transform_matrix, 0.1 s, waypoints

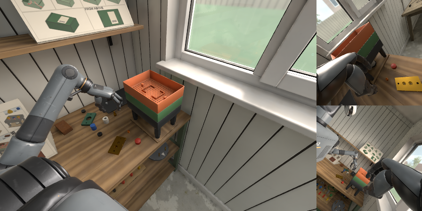R 360 -205 440, 11 57 -82, 14 80 58, 24, tips 16 26 124, 25 67 124, 6 67 125, -13 40 66. L 402 462 188, 5 -7 -100, -70 71 -9, 50, tips 17 -13 123, 27 -80 125, 6 -80 125, -13 -40 67. Base. Head 30 42. Camera 123 42 614, 64 37 -67, 50 -87 0
right matrix: -0.984 0.141 0.106 0.360 0.177 0.805 0.567 -0.205 -0.005 0.577 -0.817 0.440; gripper: 0.024; thumb: 0.016 0.026 0.124; index: 0.025 0.067 0.124; middle: 0.006 0.067 0.125; ring: -0.013 0.040 0.066
left matrix: -0.712 -0.701 0.051 0.402 -0.702 0.708 -0.071 0.462 0.013 -0.087 -0.996 0.188; gripper: 0.050; thumb: 0.017 -0.013 0.123; index: 0.027 -0.080 0.125; middle: 0.006 -0.080 0.125; ring: -0.013 -0.040 0.067
base: 0.000 0.000 0.000
head: 0.522 0.733

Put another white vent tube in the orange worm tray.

right matrix: -0.985 0.145 0.097 0.360 0.174 0.804 0.569 -0.206 0.005 0.577 -0.817 0.440; gripper: 0.025; thumb: 0.017 0.026 0.124; index: 0.025 0.068 0.124; middle: 0.006 0.066 0.125
left matrix: -0.705 -0.709 0.027 0.408 -0.710 0.703 -0.043 0.512 0.012 -0.049 -0.999 0.148
base: 0.000 0.000 -0.001
head: 0.512 0.734
